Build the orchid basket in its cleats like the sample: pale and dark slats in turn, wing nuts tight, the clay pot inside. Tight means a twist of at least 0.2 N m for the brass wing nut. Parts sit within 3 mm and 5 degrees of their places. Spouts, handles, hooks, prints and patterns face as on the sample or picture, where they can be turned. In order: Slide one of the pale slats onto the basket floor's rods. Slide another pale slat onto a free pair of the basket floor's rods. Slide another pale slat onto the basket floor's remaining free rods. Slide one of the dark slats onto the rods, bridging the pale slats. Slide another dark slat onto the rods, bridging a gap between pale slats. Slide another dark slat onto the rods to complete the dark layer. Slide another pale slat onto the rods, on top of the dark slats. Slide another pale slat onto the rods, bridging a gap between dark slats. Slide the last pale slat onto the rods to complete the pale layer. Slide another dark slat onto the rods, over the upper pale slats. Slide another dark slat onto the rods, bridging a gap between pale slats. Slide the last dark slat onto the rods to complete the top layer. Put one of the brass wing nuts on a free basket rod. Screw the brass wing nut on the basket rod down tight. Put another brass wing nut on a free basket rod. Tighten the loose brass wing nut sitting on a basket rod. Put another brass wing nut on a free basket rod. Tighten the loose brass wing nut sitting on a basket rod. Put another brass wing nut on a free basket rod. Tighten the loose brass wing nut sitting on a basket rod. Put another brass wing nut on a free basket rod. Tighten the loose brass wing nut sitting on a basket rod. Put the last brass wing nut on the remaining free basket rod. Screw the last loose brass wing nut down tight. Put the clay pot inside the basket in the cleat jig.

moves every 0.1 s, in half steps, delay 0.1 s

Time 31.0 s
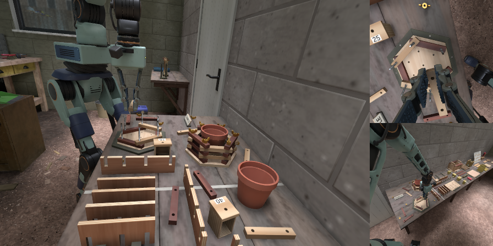C522 R456546397501600500401501487016e436408449

R483516482498498499500
R494512494
R498506496
hold
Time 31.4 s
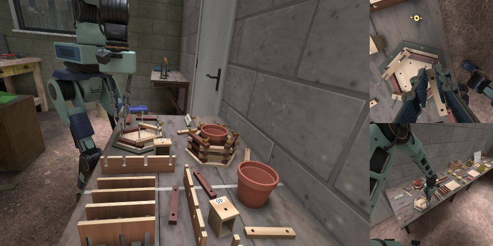C522 R451549391500600499401500485016e434411444

hold
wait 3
R500510500
R500520500
R500522500
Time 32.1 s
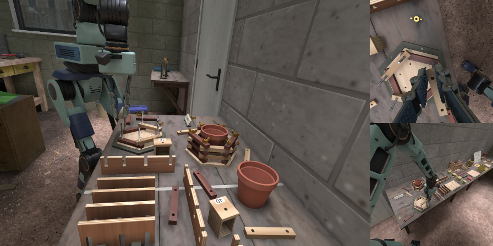C522 R451550391500600499401500485016e435411444

R500516500
R500512500
R498510499
R498508499
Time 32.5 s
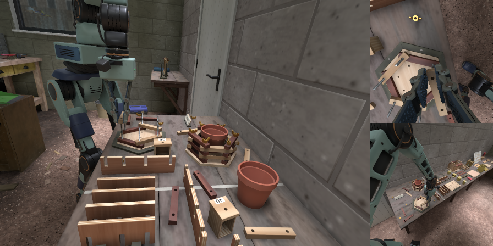C522 R451554391500600499401500485016e435413442

R500506500
hold
hold
hold
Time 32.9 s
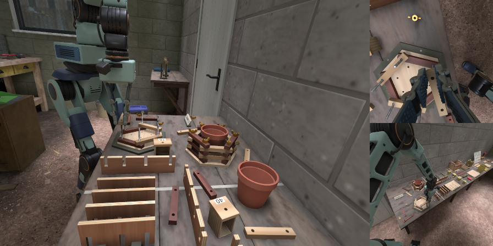C522 R451555391500600499401500485016e436414441

hold
hold
R500512500
R500524500
R500532500
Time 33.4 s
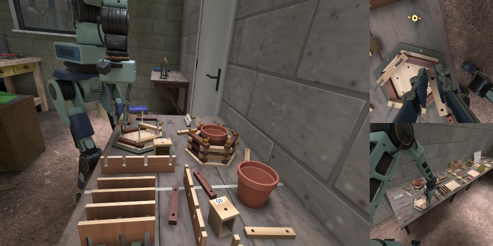C522 R451556391500600499401500485016e436415441

R500534500
R500536500
R500534500
R500530500
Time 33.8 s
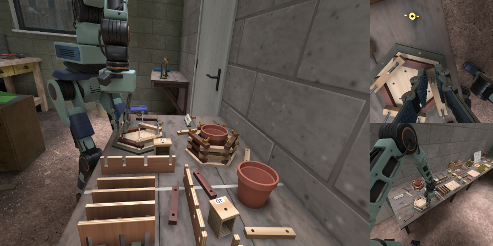C522 R451564391500600499401500485016e437420437

R500524500
R500516500
R500508500
R500504500
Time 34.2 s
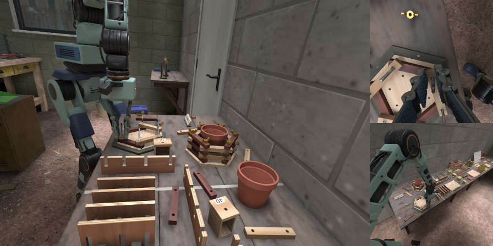C522 R451569391500600499401500485016e438424435

hold
hold
hold
R500500500500500500514
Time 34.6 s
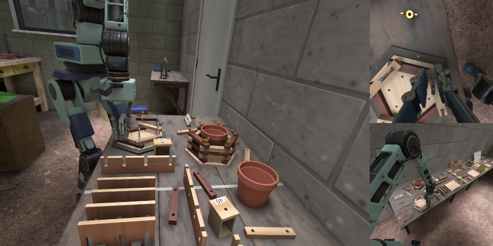C522 R451570391500600499401500485016e438424435

hold
hold
hold
hold
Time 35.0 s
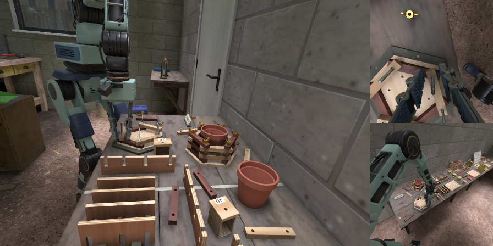C522 R451570391500600499401500485030e438424435

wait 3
R500488500
R500474500
R500454500
R500436500
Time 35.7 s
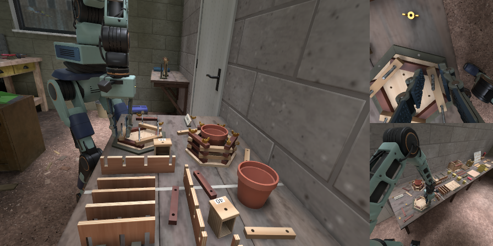C522 R451566391500600499401500485030e437422436

R504418490500506500500
R508414476502514501494
R516436456502530501500
R523466439500544500500
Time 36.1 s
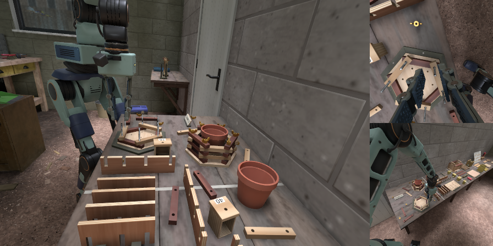C522 R452548388501600499400501493024e435412442

R527486434500552500500
R525494438500552500500
R522498441500552500500
R522500441500552500500
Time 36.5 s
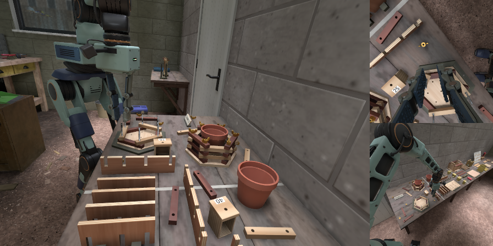C522 R458545374500600500405501531024e439418441

R521500443500552500500
R519502443498552499500
R520504444498552499500
R520508444498552499500
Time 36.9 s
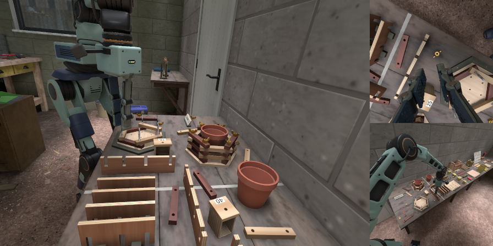C522 R462545362500600500424500564024e443429436

R520512444498554499500
R520520444498554499500
R520536444498548499500
R519554446498542499500
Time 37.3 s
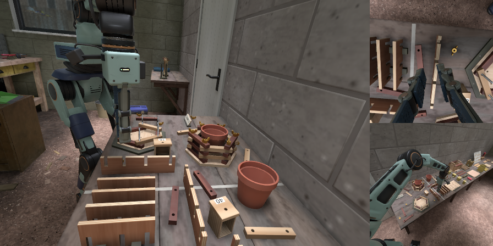C522 R468550349500600500458500591024e443448427

R513566463500526500500
R507568485
R503552495
R502532497
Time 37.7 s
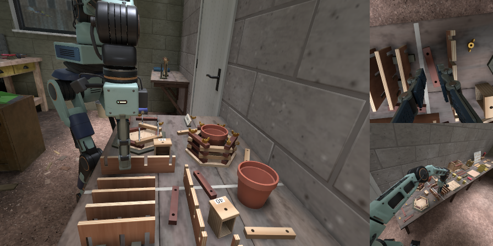C522 R470562344500600501468499595024e440462421

R501514498
hold
R500500500
hold
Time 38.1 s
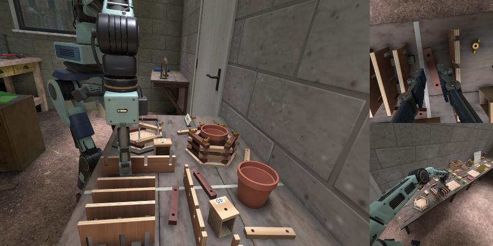C522 R470565344500600500468500595024e439465421

R500502500
R500510500
R500522500
R497532501
R500534500
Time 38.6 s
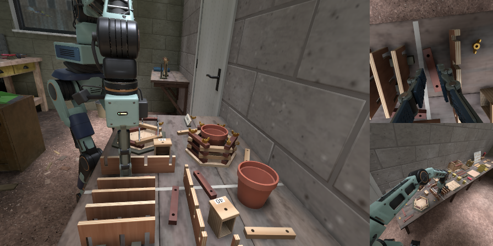C522 R470567344500600500468500595024e439467421

R500530500
R500524500
R500514500
R500508500
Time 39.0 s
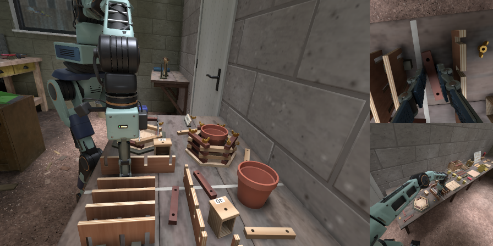C522 R470574344500600500468500595024e438473420

hold
R500502500
hold
hold
R500500500500500500485
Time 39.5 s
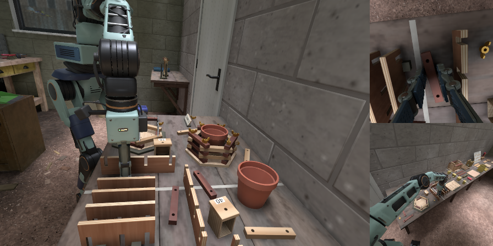C522 R470575344500600500468500595024e437473420

hold
hold
hold
hold
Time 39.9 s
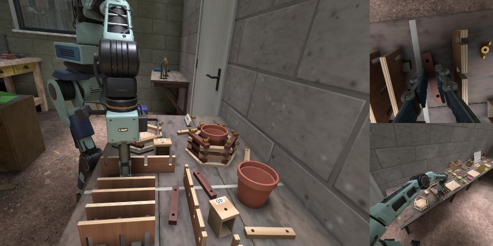C522 R470575344500600500468500595016e437473420

hold
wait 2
R500490500
R500476500
R500456500
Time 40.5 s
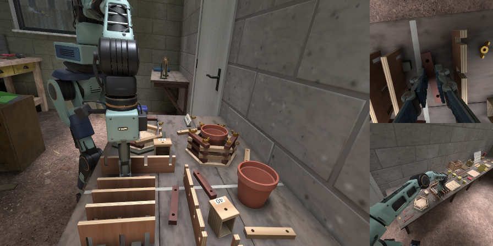C522 R470573344501600500468500595016e438471420

R500438500
R501418503e517438518
R497408508499502502500
R491412530499512502500
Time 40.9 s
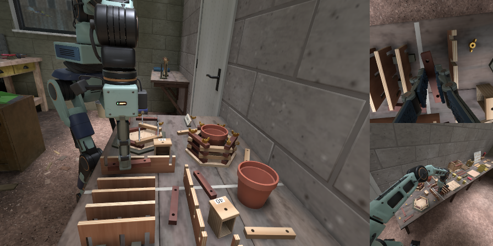C522 R470559344501600499468501595016e440462422

R486428557502522501500
R481450580502530501500
R476472591502538501500
R472488598502540501500
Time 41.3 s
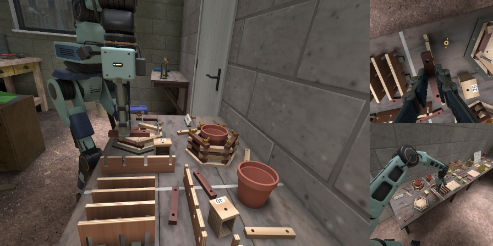C522 R466545357501600499486502599016e447440433

R474496599502540501500
R475502597502540501500
R474508595502540504500
R478514585502536504500
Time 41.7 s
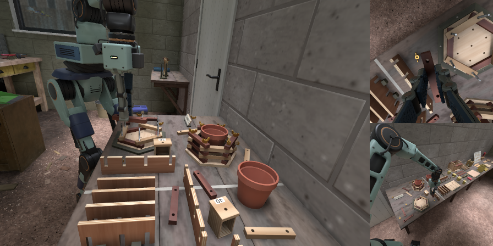C522 R460544378501600498516501599016e451424448

R482518567502528501500
R489520540500518500500
R497518517500510500500
R499512506
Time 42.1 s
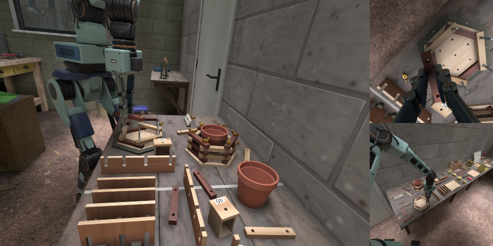C522 R457548390501600498534501594016e453420456

hold
hold
R500500500
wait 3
R500510500
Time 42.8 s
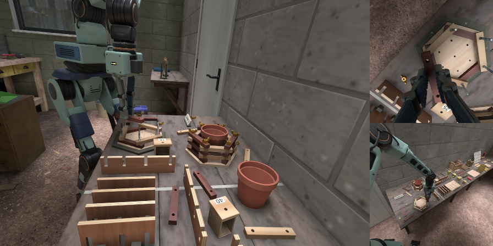C522 R457549391501600499535501594016e453420456

R500520500500502500500
R500522500
R502518501
R502512501
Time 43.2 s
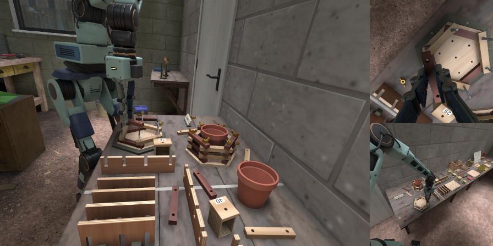C522 R457553391500600499536501593016e454422455

R500508500
R500506500
R500506500
R500504500
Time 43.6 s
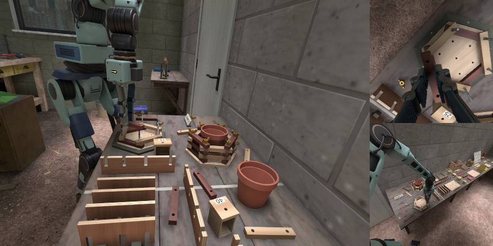C522 R457555391501600499536501593016e454424454

R500502500
hold
hold
R500512500
R500524500
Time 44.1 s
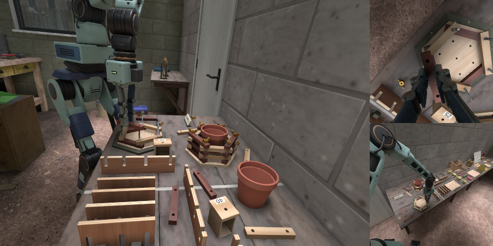C522 R457556391501600499536501593016e454424454

R500534500
R500534500
R500532500
R500526500
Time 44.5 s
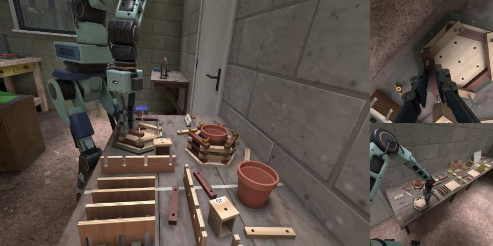C522 R457563391500600499536501593016e455428452

R500518500
R500508500
R500502500
hold
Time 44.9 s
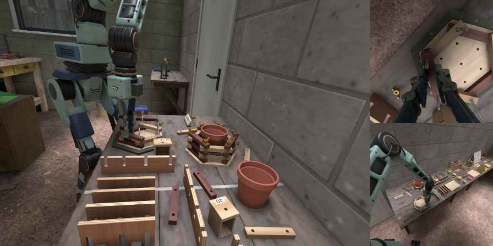C522 R457566391500600499536501593016e456431450

hold
R500500500500500500514
hold
hold
hold
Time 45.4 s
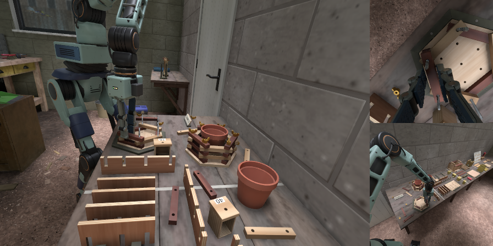C522 R457566391500600499536501593028e456431450

hold
hold
R500490500
R500476500
R501452498
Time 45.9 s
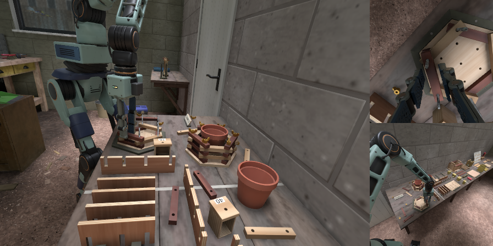C522 R457564391501600499536501593030e455429451

R503434502e494464529
R520426513502494501500e497462543
R543428522502486501500e500464549
R569450533500478500500e509476550
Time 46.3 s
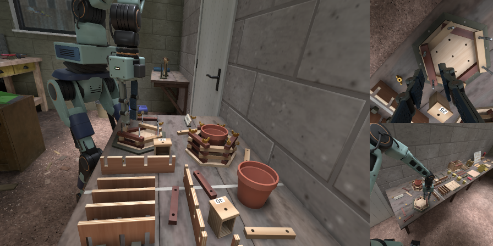C522 R460550392501600499533501594030e454423456

R589474543500470500500
R597490548500464500500
R594496549500464500500
R596498550500462500500
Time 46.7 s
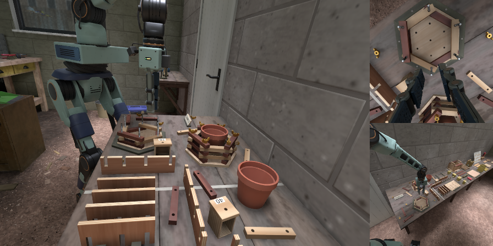C522 R479545402501600499510501599030e457420467

R594500549500462500500
R595500547500462500500
R597500548501462498500
R597502548501462498500
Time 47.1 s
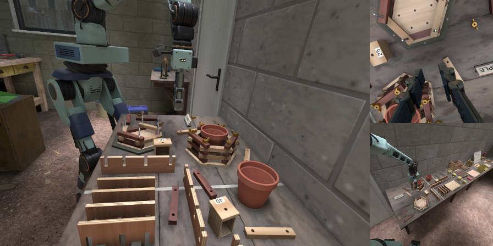C522 R500545413500600499482501598030e461423474

R593504548501460498500
R596510550500460500500
R594518546500462500500
R589536543501466498500
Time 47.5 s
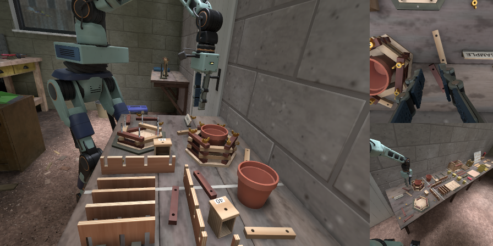C522 R520546424500600499454500589030e466430477

R572556535501474498500
R545570523499486497500
R520570510
R504554500
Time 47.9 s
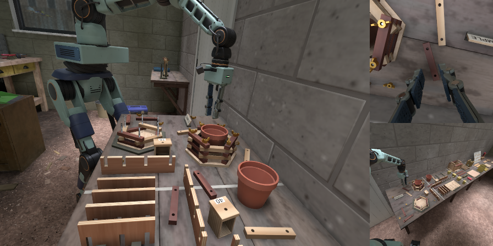C522 R533558431500600499440500580030e471444477

R499534497501500498500
R500514500
R500504500
R500500500
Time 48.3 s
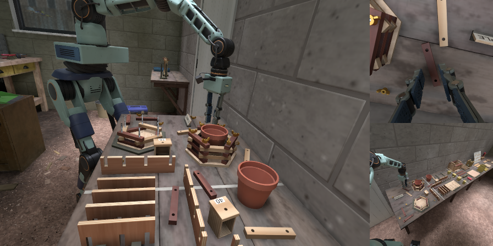C522 R534565431501600500440500580030e472450476

hold
R500502500
R500510500
R500522500
R500532500
